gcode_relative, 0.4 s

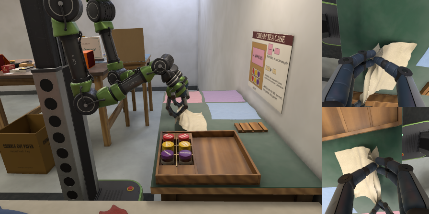R 487 -146 87, 0 -1 -100, -100 9 0, 0, tips 0 -5 142, 12 8 144, -12 9 144. L 506 28 74, 1 0 -100, 100 6 1, 0, tips 0 4 142, 12 -8 145, -12 -8 145. Base. Camera 481 -1097 487, -7 93 -35, 100 5 -5

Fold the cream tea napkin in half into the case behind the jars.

T1 G91 G1 X-38.2 Y-0.1 Z-19.6
T2 G91 G1 X-33.1 Y0.3 Z-15.8
